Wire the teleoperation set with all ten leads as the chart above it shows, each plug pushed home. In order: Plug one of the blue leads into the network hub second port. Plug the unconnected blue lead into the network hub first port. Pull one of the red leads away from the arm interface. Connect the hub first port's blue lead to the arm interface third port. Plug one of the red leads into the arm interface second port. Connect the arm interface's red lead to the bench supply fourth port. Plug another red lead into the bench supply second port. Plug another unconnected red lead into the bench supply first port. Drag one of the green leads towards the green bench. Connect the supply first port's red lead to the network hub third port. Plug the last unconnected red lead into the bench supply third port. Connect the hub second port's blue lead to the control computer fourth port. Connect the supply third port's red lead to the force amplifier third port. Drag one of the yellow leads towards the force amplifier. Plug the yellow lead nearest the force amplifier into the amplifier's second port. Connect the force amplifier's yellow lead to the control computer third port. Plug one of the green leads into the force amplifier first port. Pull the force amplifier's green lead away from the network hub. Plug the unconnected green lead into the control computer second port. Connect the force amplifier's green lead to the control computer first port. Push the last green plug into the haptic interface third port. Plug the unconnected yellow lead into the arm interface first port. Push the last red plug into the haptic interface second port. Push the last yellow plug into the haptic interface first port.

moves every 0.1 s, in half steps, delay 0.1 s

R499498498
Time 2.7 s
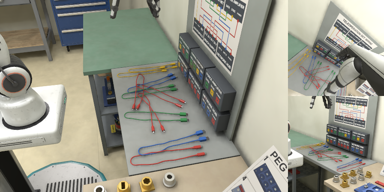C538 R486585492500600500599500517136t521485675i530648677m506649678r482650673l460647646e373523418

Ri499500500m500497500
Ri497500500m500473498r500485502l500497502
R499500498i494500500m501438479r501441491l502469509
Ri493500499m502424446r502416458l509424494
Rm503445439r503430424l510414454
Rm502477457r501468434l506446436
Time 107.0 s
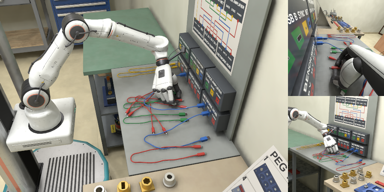C538 R536694484544588485467500405005t525547654i526586657m509562606r486557594l470555584e425599492

R499504498
Ri500495500
Rt499499500i500499500
Rt500503499i501496498m500500498r500500498l500500499
Rt501508496i502491495m500499495r500500496l501500496
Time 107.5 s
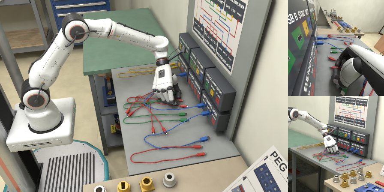C538 R536694484544589485467500405000t525551654i526582656m509562605r486557594l470555584e425599492

Rt501512495i502487494r500500496l501501496
Rt501512495m500500495r500500496l501501496
Rm500500495r500500496l501501496
Rt501512495r500500496
Rt501513495i502489495m500500496r500501496l500501497
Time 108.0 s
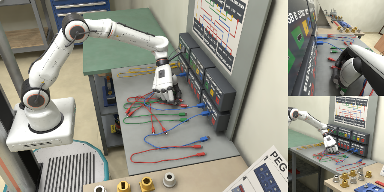C538 R536694484544589485468500405000t525552654i526578655m509561597r486557587l470557578e425599492

R499498498t501517492i503485492m500500496r499501496l500501497
R499486498t502523488i504480488m500500496r499501496l500501497
R497472499t502523487i504479487m500501496r499501496l500501497
R496464502500496500500t502519490i504482490m500501496r500501497l500501497
R493464503500490500500t501515493i502486493m500501496r500501497l500501497
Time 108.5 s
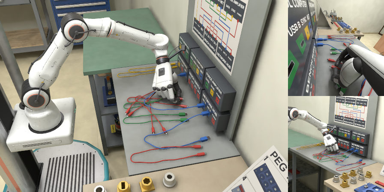C538 R536690485544589485468500405000t525553654i527579656m509562591r486558581l469558574e424599492

R490466507498480501500t501511495i502490495m500501497r500502498l500501498
R487462510497472499500m500502498
R483458512498468501500t501514493i502487493m500501500r499502499
R481456517498466501500t502517491i503485491l500500501
R481458521498468501500t502519490i504483490m500500501r500501500
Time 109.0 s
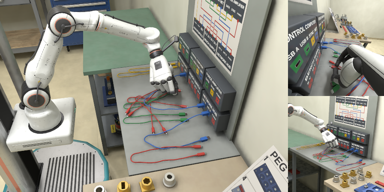C538 R533680488546589495491498400000t525553655i526578656m509564588r486560579l469560571e414591488

R479462533498470501500t502521488i504480488l501500501
R475470552498476501500t502523486i504478486
R473478573498484501500i505478486
R470488587500492500500
R470496593
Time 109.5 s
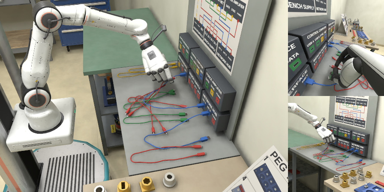C538 R526672503546589503514496401000t525553654i526579656m509564588r486561579l469560572e402585487

R469500596
R475504594
R494512581
R515524561
R537536534
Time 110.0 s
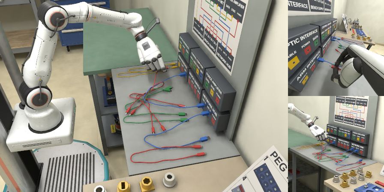C538 R521674527546589503514496401000t525553654i526579656m509564588r486561579l469560572e404588496

R541536515
R525520502
hold
Rt503523487
Rt502519490i504482489r499501499l500500499
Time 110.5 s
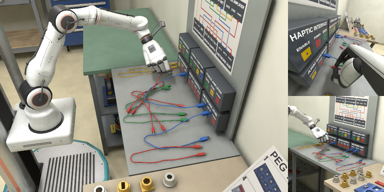C538 R527680531546589504514497401000t525553654i526579656m509564588r486561579l469560572e411593501

R504498498t501515492i503486492m500501498r499502498l500501498
R520498500499498503500t500510495i502490495
R535498500499498507500m500500499r500500499l501500500
R538498501m500499501r500499501l501499501
R532498504t501512494i502488494m500499502
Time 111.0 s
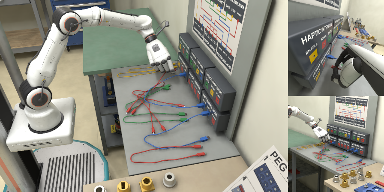C538 R533680531543590503515497401000t525553655i526579656m509565587r485562578l468560570e414596503

R520498502t502514492i503486492l501499501
R515498500t502514493i503487493
R511498500t501511494i502489494
R506498499t500511495
R504498500
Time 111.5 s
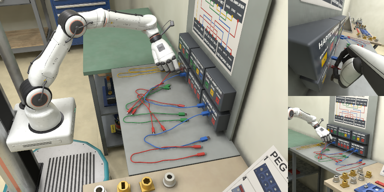C538 R538680532542590503515497401000t525553655i527579656m509564589r486561579l469559572e419600504

R506496499i502490495
Rt502513493i503487493
Rt503516492i503485492
R502498499t503518490i502483489
Rt504520489i502480488
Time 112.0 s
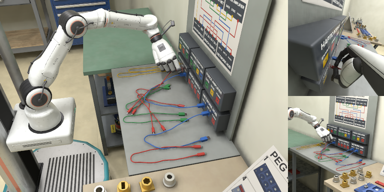C538 R539680532543590503515497401000t524553655i529579657m509564589r486561579l469559572e420600505

Rt504522487i501478486
Rt505524486i502477485
R501496497500502500500t506524486i505478485
R504496498500504500500
R506496499500506500500
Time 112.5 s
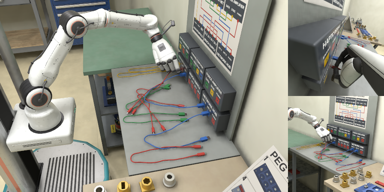C538 R539680533542591503515496401000t523554654i526578657m509564589r486561579l469559572e420601505

R509496501500506500500
R513496501500504500500
R515496500
R514496498
R514496498t505523487
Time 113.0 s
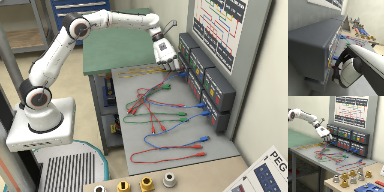C538 R540680534542591501511497401000t522554654i526579657m509564589r486561579l469559572e422604507

hold
hold
R508496499500500500500t505521488i504480487
Rt502510496i502490495
R507496497t500499500i499500500
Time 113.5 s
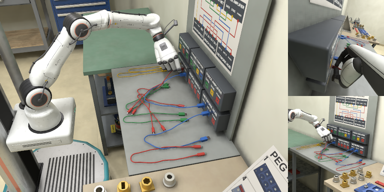C538 R541680534542591501511497401000t522554654i527579657m509564589r486561579l469559572e423604507

Ri499501500
Rt501498500i500502500
Rt501498500i500502500
Rt501496500i500504500
Rt501494500i499506500m500498507r500498506l501498505
